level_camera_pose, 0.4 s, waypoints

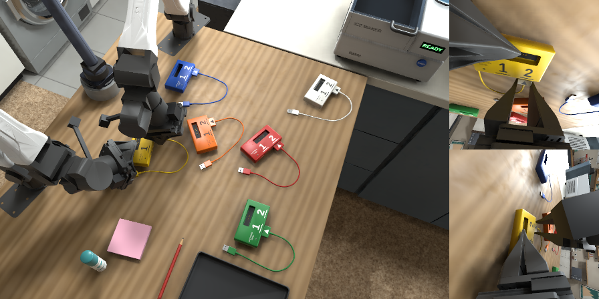R -218 773 435, 64 51 58, 47 -85 24, 0. L -151 780 456, 31 95 -4, 11 1 99, 25. Camera 1680, 1 88 48, 100 -2 0
R445693359564551558547415524000 L462695364531595496511501599025

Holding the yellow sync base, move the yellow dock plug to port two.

R445694358564551558547415524000 L462695364531595496511501599020
